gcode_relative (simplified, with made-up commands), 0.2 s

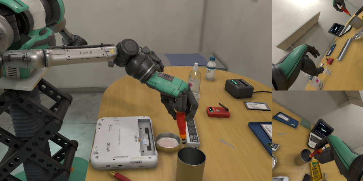R 575 -427 217, 23 -10 -97, 91 -32 25, 12, tips 14 34 124, 23 56 125, 4 65 125, -10 43 56, -22 42 51. L 559 36 155, 68 -27 -69, -45 59 -67, 44, tips 15 -17 124, 23 -76 125, 6 -76 125, -10 -40 66, -22 -39 59. Camera 439 -1012 574, 2 90 -43, 100 -3 0

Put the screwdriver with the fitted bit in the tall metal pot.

T1 G91 G1 X-0.5 Y-0.6 Z-0.1 A0.0 B0.1 C0.2 S0.5
T1 M100 (thumb) 0.6 0.2 -0.5
T1 M100 (index) 0.2 -2.5 -1.3
T2 G91 G1 X0.0 Y0.0 Z0.0 A0.0 B0.0 C0.0 S44.0
